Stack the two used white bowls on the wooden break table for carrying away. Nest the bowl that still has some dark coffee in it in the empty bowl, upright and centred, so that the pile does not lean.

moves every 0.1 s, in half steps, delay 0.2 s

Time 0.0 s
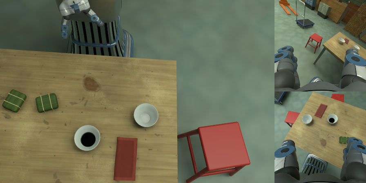C569 R460721401525580446406506466115t500428616i515570617m485570617e437640498 L549752532545533417426461445115t500572616i515429617m485429617e515660599

hold
R499504497501498503500t500505500i500494500m500494500
R499510490500496507500t500511500i500488500m500488500
R498518482503492514500t500511500
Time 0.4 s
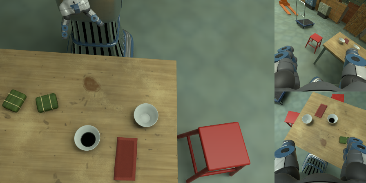C569 R460721401525580446406506466115t500428616i515570617m485570617e437640498 L549752532545533417426461445115t500572616i515429617m485429617e515660599

R496526473503488521500t500510499i500490499m500490499
R497536467503484525500t500510499i500490499m500490499
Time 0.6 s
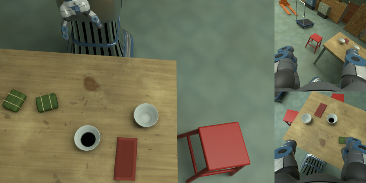C569 R460722400523581447407503464106t500435617i515563618m485563618e438639496 L549752532545533417426461445115t500572616i515429617m485429617e515660599

R496540462501482527500t500511500i500489500m500489500
R495542461503480528500t500511500i500488500m500488500
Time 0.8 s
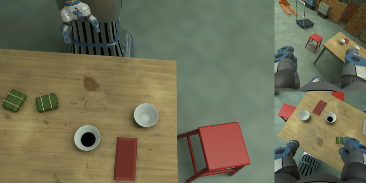C569 R459726397519584449409495459095t500440616i515557618m485557618e440637490 L549752532545533417426461445115t500572616i515429617m485429617e515660599

R495544461503478528500t500512500i500488500m500488500
R496546459503476525500t500511500i500488500m500488500
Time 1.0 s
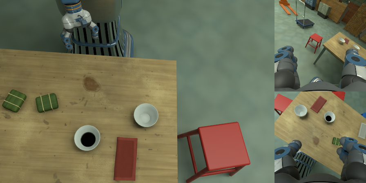C569 R459730392513586451413487453083t500446616i515552617m485552617e444636482 L549752532545533417426461445115t500572616i515429617m485429617e515660599

R495548456501476524500t500512500i500488500m500488500
R493550455501474524500t500512500i500488500m500488500
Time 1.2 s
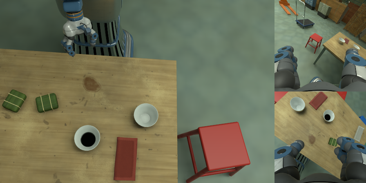C569 R459735388508588453419478445070t500452616i515545617m485545617e448635473 L549752532545533417426461445115t500572616i515429617m485429617e515660599

R493550455501474524500t500512500i500488500m500488500
R493552455500474522500t500503499i500497499m500497499
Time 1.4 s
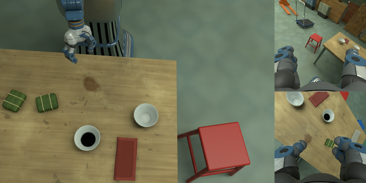C569 R458741383505589454427472438058t500459616i515539618m485539618e451636463 L549752532545533417426461445115t500572616i515429617m485429617e515660599

R494554453499472521500t500512496i500490497m500490497
R496556452499470521500t500505500i500496500m500496500
